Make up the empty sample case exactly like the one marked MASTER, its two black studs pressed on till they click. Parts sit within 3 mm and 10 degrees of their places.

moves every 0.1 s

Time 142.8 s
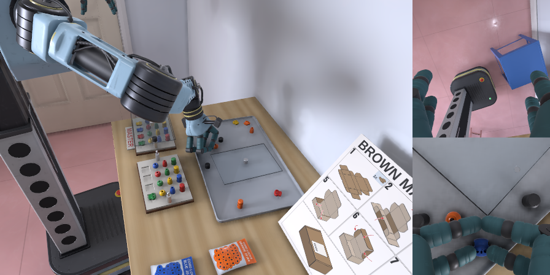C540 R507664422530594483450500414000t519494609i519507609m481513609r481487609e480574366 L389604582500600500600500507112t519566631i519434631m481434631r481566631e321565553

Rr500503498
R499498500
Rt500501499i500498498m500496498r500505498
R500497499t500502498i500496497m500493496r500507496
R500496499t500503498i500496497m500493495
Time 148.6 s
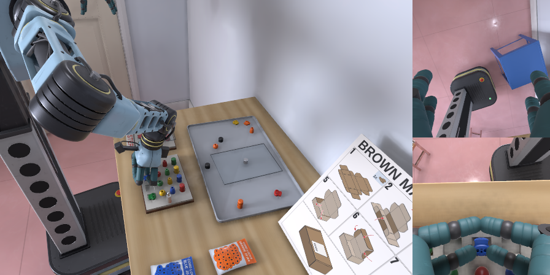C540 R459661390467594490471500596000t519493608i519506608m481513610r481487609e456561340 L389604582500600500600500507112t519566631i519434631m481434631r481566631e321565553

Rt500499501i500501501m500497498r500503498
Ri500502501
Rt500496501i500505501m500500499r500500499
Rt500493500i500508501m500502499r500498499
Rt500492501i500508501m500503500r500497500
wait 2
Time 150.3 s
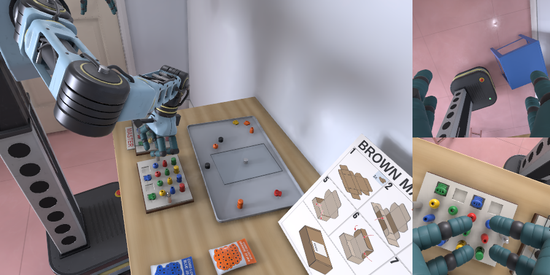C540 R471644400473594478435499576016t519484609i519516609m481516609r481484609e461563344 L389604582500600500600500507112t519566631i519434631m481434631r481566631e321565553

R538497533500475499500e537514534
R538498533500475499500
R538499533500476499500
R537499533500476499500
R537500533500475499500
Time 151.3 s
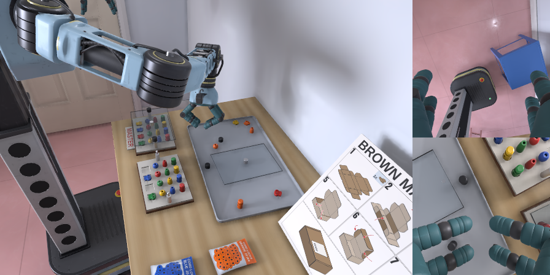C540 R504644428494594466401499515016t519484609i519516609m481516609r481484609e484571375 L389604582500600500600500507112t519566631i519434631m481434631r481566631e321565553

R538500534501475499500
R538500534501475499500e510499539
R538500534501475499500e509497541
R539501534501475498500
R539502534501475498500
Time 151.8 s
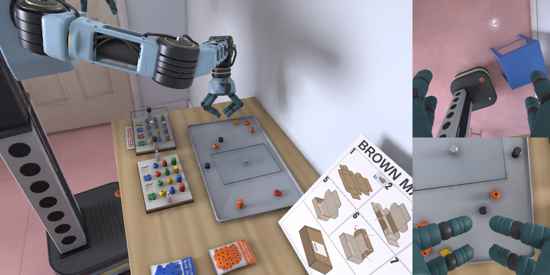C540 R521644443506594466402498479016t519484609i519516609m481516609r481484609e489571392 L389604583500600500600500507112t519566631i519434631m481434631r481566631e321565553

R538505535501475498500
R536511533501475498500
R533519530501475499500
R526526523501477499500
R517530514501480498500
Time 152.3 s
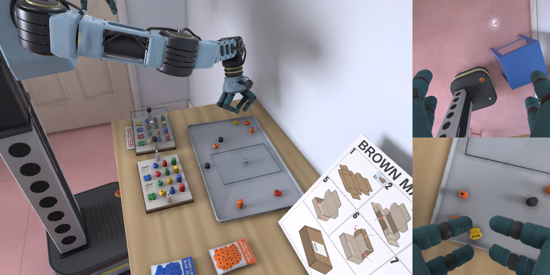C540 R535650456516594470415498447016t519484609i519516609m481516609r481484609e488574409 L389604583500600500600500507112t519566631i519434631m481434631r481566631e321565553

R508526506501486498500
R503517501
R501508499501496499500
R500503498
hold
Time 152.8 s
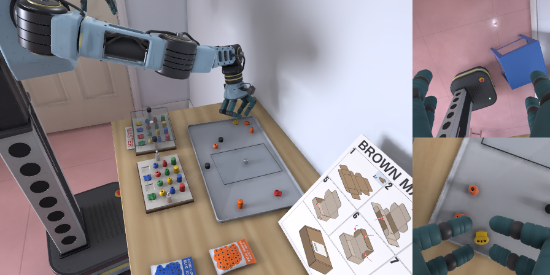C540 R536656457520594473421500439016t519484609i519516609m481516609r481484609e486577411 L389604583500600500600500507112t519566631i519434631m481434631r481566631e320565553

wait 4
R500499498
hold
hold
hold
R499508499500498500500
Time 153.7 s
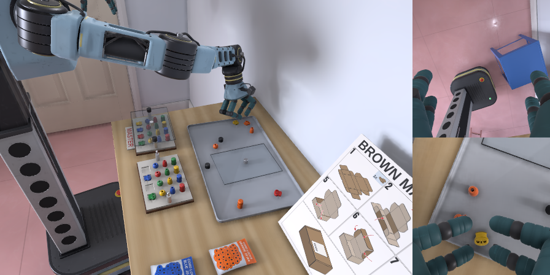C540 R537656456521594473421500439016t519484609i519516609m481516609r481484609e486577411 L389604583500600500600500507112t519566631i519434631m481434631r481566631e321565553

R499517499500497500500
R499521499
R500519498
R499512499
R499506499
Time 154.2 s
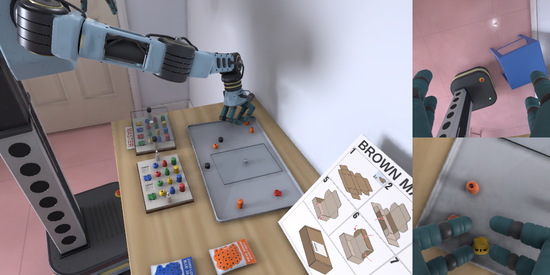C540 R537663456521594473422499437016t519484609i519516609m481516609r481484609e485580414 L389604583500600500600500507112t519566631i519434631m481434631r481566631e321565553

hold
hold
hold
Rt500505500i500495500m500495500r500505500
hold
Rt500505500i500495500m500495500r500505500
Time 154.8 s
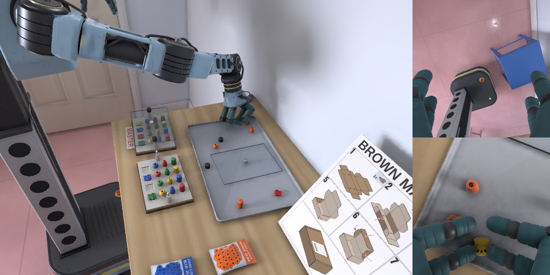C540 R537663457521594473422500437008t519488609i519512609m481513610r481487610e485581414 L389604583500600500600500507112t519566631i519434631m481434631r481566631e321565553

Rt500505500i500495500m500499500r500501500
Rt500505500i500495500m500500499r500500499
Rt500505500i500495500
Rt500500499i500499500m500498499r500502499
Rt500500499i500498498m500495498r500505498
Ri500499498m500496498r500504498
R500498498t500502498i500497497m500494496r500506496
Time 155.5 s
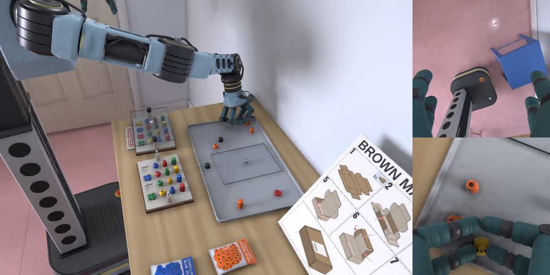C540 R537663457521594473422500437000t519492609i519507608m481513610r481487610e485581414 L389604583500600500600500507112t519566631i519434631m481434631r481566631e321565553

Ri500497497m500493496r500507496
R500497499t500503498i500496497m500492495r500508495
R499496499t500500501i500501500m500496498r500504498
R499494499t500500501
R499487498500501499500
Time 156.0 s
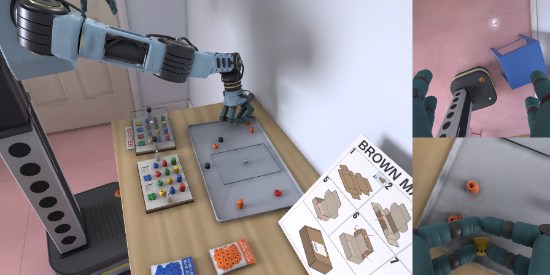C540 R537662456521594473422500437000t519493609i519507608m481513610r481487610e485580413 L389604583500600500600500507112t519566631i519434631m481434631r481566631e321565553

R499478498500503499500i500499500
R495470495500508500500t500502498i500496498m500493496r500507496e507484489
R489465490500515500500t500504497i500494496m500490494r500510494e508482485
R480468484500520501500i500494496e507484478
R472476477500523501500t500500499i500499499m500495496r500505496e506489473
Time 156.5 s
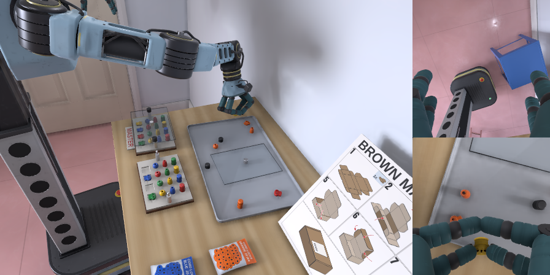C540 R534651454519594471414501448000t519494608i519506607m481513610r481487610e488574407 L389604583500600500600500507112t519566631i519434631m481434631r481566631e321565553

R466486472500525501500t500499500i500501500m500496497r500504497
R463493469500525501500t500499500
R461497469500525501500
R461499469499525501500t500501500i500498499m500495497r500505497
R461500469499525501500t500503498i500495497m500492494r500508494
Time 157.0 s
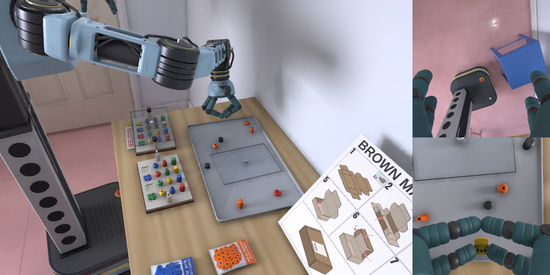C540 R518647443508594467402501481000t519493608i519507608m481513610r481487610e488573392 L389604583500600500600500507112t519566631i519434631m481434631r481566631e321565553

R461501469499525501500t500504497i500494496m500490493r500510493
R460500469500525501500t500502499i500497498m500492495r500508495
R460500470500525502500t500499501i500501501m500496498r500504498
R460500470500526502500e491498468
R461500470500526502500
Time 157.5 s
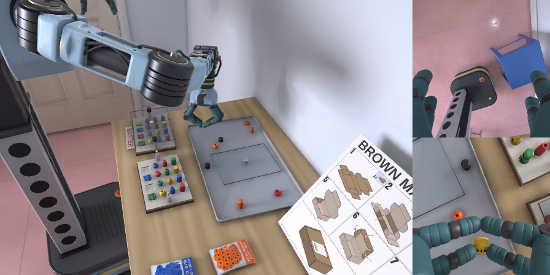C540 R504647432497594467401501513000t519493608i519506608m481513610r481487610e485573378 L389604582500600500600500507112t519566631i519434631m481434631r481566631e321565553

R461500470499525501500
R461501470499525501500t500502498i500497497m500493495r500507495
R461500471499525501500t500504497i500494495m500491493r500510493
R460500471500525501500m500490493
R460500472500525501500t500501500i500499500m500495497r500505497
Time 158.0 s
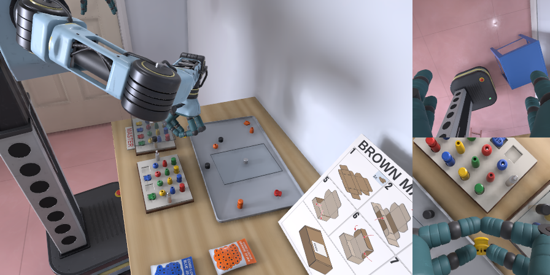C540 R487647420485594470412501547000t519494607i519506607m481513610r481487610e479572364 L389604582500600500600500507112t519566631i519434631m481434631r481566631e321565553

R461500472500525501500t500499501i500501501m500496498r500504497
R462500472500525501500
R461500472500525501500i500501500
R461501472500525501500i500500499
R461501472500525501500t500502499i500497498m500493496r500507496
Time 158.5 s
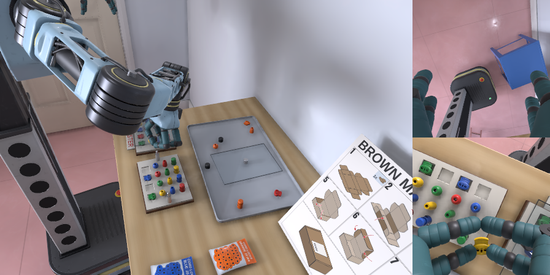C540 R470647407475594478436501577000t519492608i519507608m481513610r481487610e468568350 L389604582500600500600500507112t519566631i519434631m481434631r481566631e321565553

R463506473500525502500t500504497i500494496m500490493r500509493
R467514476500525501500r500510493
R474522482500522501500t500500499i500499500m500495497r500505497
R484528489500517501500t500499501i500501501m500496498r500504498
R492525494500511501500
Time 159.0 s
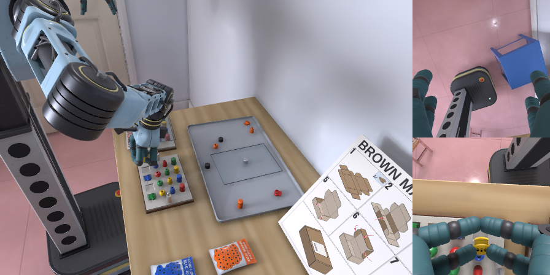C540 R457654399468594488465500594000t519493608i519506607m481513610r481487610e459563342 L389604582500600500600500507112t519566631i519434631m481434631r481566631e321565553

R497516497500506500500m500496497
Rt500501499i500499499m500495496r500505497
Rt500503497i500496497m500492494r500508494
Rt500504497i500494496m500490493r500510493
Rt500503499i500497498m500492495r500508495
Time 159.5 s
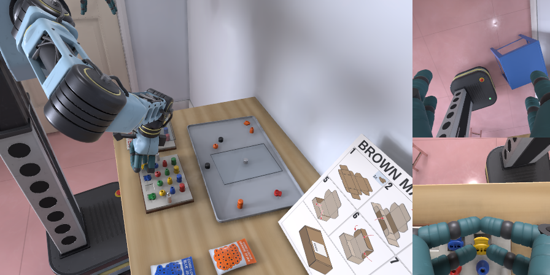C540 R456658398467594490470500596000t519493607i519505607m481513610r481487610e459564342 L389604582500600500600500507112t519566631i519434631m481434631r481566631e321565553

Rt500500501i500501501m500496498r500504498
hold
R500500500
R500500501r500504497
Rm500496497
Rt500501499i500498499m500495497r500505497
Rt500503497i500496496m500492494r500508494
Rt500502498i500496497m500492495r500508495
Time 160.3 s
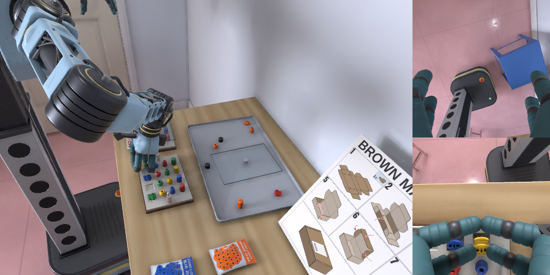C540 R456658399467594490470500595000t519494607i519506607m481513610r481487610e460564343 L389604582500600500600500507112t519566631i519434631m481434631r481566631e321565553

Rt500499500i500501500m500496497r500504497
Rt500499501i500501501
R499501500
R499503500t500501500i500498500m500495497r500505497
R499505499t500503498i500495497m500492495r500508495
R500506499t500504497i500494496m500490494r500510494
R500507499t500502498i500497497m500492495r500508495
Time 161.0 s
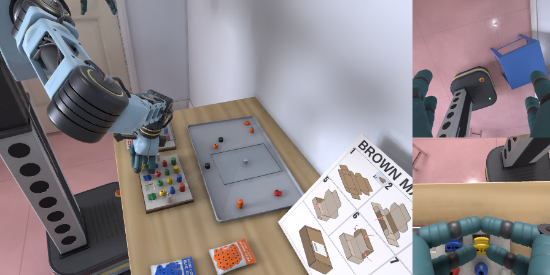C540 R456659399467594489470500595000t519493608i519505607m481513610r481487610e460565343 L389604582500600500600500507112t519566631i519434631m481434631r481566631e321565553

R500507499t500499500i500501500m500496497r500504497
hold
R499502500
Rt500501500
Rt500502499i500497499m500493496r500507496
Rt500504497i500494496m500490493r500509493
